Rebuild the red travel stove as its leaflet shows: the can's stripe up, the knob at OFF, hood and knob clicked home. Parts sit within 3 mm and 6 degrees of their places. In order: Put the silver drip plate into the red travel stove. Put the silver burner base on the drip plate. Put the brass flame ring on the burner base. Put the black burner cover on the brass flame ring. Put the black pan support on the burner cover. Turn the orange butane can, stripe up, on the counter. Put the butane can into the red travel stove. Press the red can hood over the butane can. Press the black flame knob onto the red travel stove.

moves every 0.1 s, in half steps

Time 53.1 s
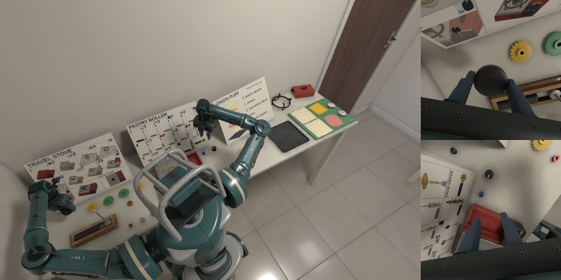C549 R483727448500600500590500456035e552697432 L316751359499600501600501496056e350695292

L609464545e505472509
L611470547e506476513
L614476548499500498500e506480525
L614480548e508478531
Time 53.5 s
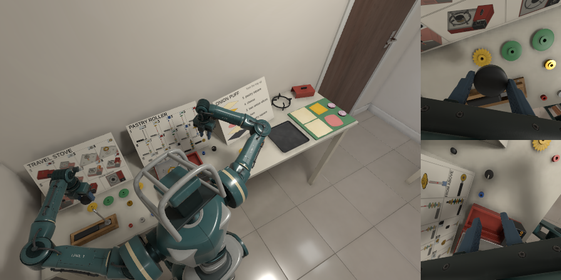C549 R483727448500600500590500456035e552697432 L340745369500600500600500497056e351689295

L614482548e510478537
L614484548e512478544
L614488548499502498500e514480552
L613490546e518480557
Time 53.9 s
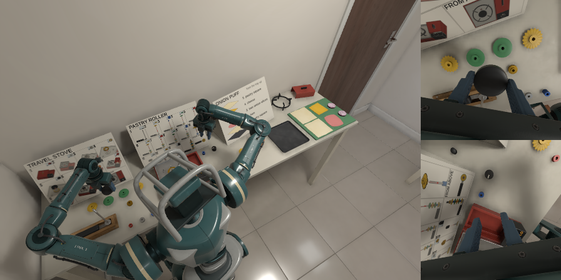C549 R483727448500600500590500456035e552697432 L364742380500600499600500496056e354685304

L613490546501502497500e522482562
L613492546501502497500e527480567
L616496547499504498500e536480573
L614496548e541482575
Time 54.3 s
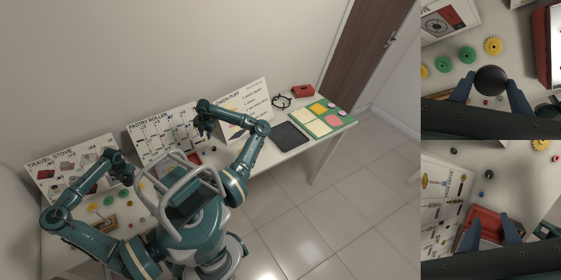C549 R483727448500600500590500456035e552697432 L388740390501600499600499494056e360680319

L614496548e545488576
L613498546e551488576
L613504546e560490576
L613504546502502499500e565494574
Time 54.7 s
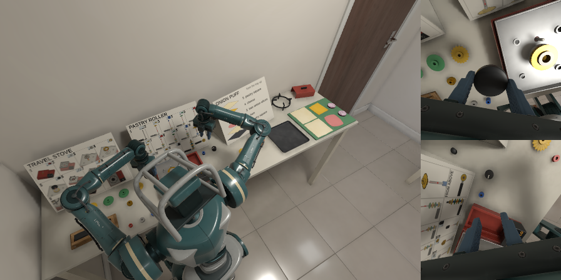C549 R483727448500600500590500456035e552697432 L413740401501600499600499494056e371677336

L613506546e570500570
L599510540e567504560
L582512533e560506550
L558512524
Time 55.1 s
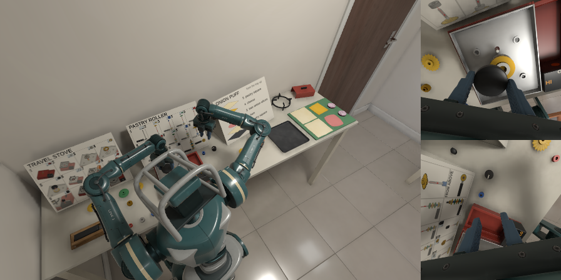C549 R483727448500600500590500456035e552697432 L433742409501600499600499493057e386678350

L538512515
L519512509
L508508504
L501504502
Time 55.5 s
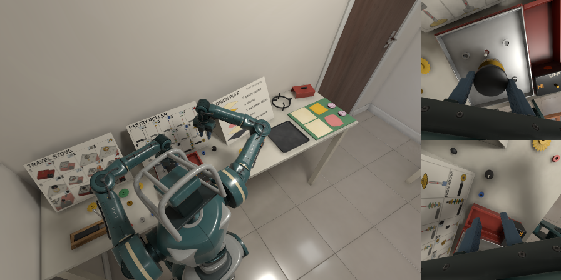C549 R483727448500600500590500456035e552697432 L437744411501600500600499493057e390680353

L500502500
hold
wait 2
L500504500
L500508500498500501500
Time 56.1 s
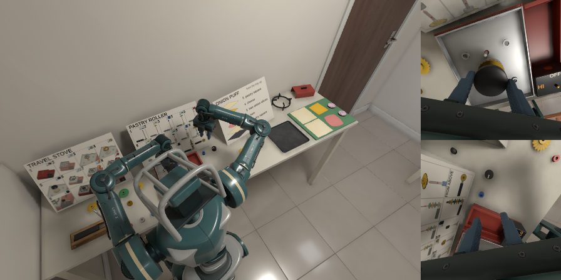C549 R483727448500600500590500456035e552697432 L437745411501600500600499493057e390680353

L502510499
L502510499
L500510500
L500510500498500501500
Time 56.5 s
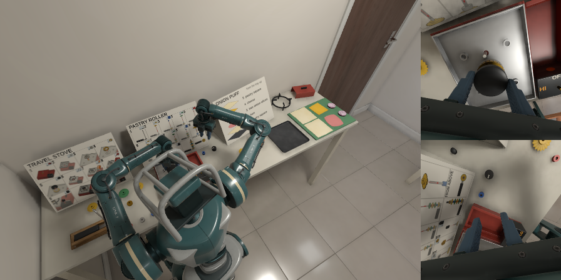C549 R483727448500600500590500456035e552697432 L437747411501600499600499493057e390681354

L501508502
L501508502
L500508500
L499510498
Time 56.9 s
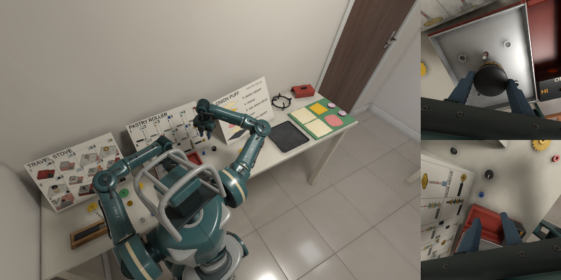C549 R483727448500600500590500456035e552697432 L437749411500600498600500493057e390682355

L500510500
L500508500
L500508500
L500508500
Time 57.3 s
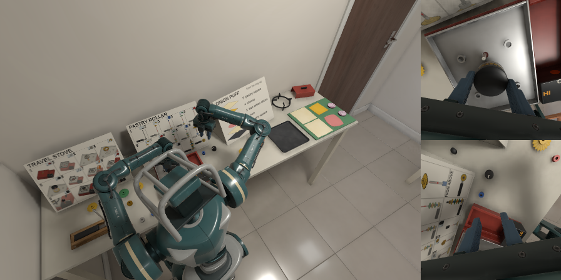C549 R483727448500600500590500456035e552697432 L437751411500600498600500493057e390683355

L500506500
L500500500
hold
hold
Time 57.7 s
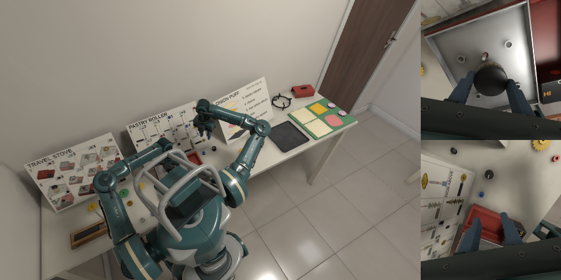C549 R483727448500600500590500456035e552697432 L437751411500600498600500493056e390683355

hold
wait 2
L500500500500500500511
hold
hold
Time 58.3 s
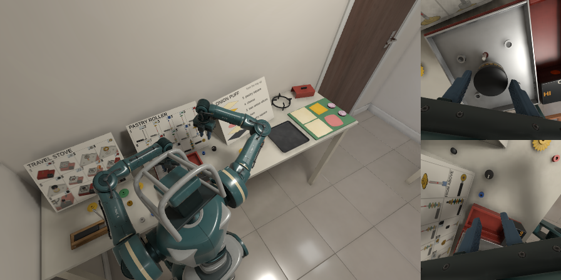C549 R483727448500600500590500456035e552697432 L437751411500600498600500493067e390683355

hold
hold
L500486500
L498464501
L478444497500496500500
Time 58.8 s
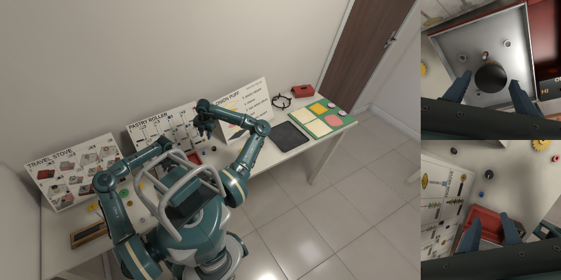C549 R483727448500600500590500456035e552697432 L437749411500600498600500493067e390682354

L451434490500490500460
L424434484500486500460
L406440482502482499460e451470446
L404452482502480499500
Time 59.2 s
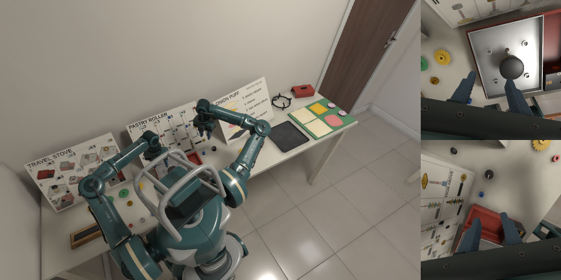C549 R483727448500600500590500456035e552697432 L422734408501600499600499503048e382676345

L415462485501482502500
L436474489501486502500
L456484493500488500500
L473492494500492500500
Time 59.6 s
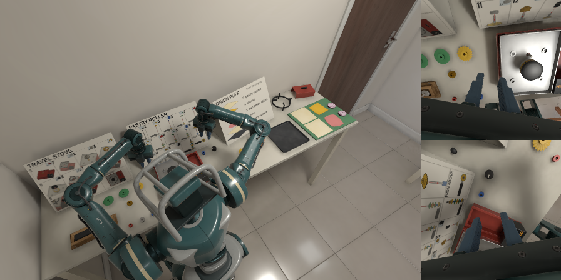C549 R483727448500600500590500456035e552697432 L408728405501600500599499515026e375674338

L484496497
L491498499
hold
hold
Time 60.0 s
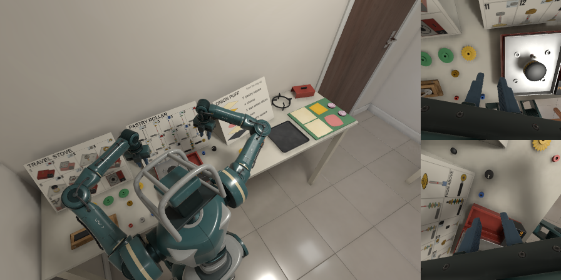C549 R483727448500600500590500456035e552697432 L405727404500600500599500516026e374674336

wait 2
B500498499
B500496498
B501494497
B501492497
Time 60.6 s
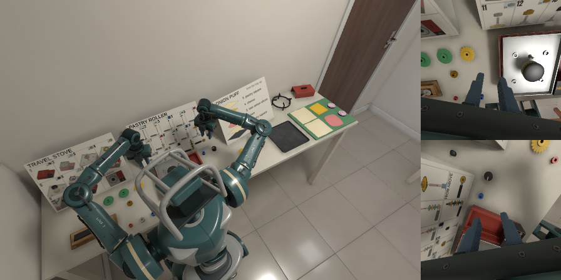C549 R484727449500600500589500455035e554697433 L407727406500600500599500515026e375674338

B501490496
B501489495
B501487494
B501485493
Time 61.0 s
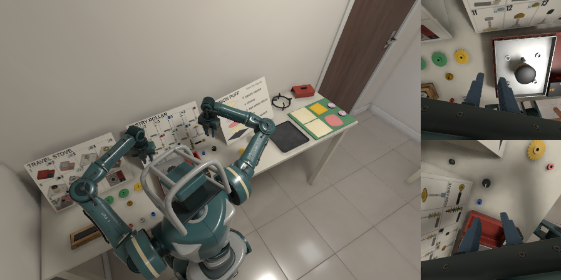C549 R489727452500600500589500454035e559697435 L410727410500600500599500514026e379674343

B501483492
B501482491
B501480491
B502478490
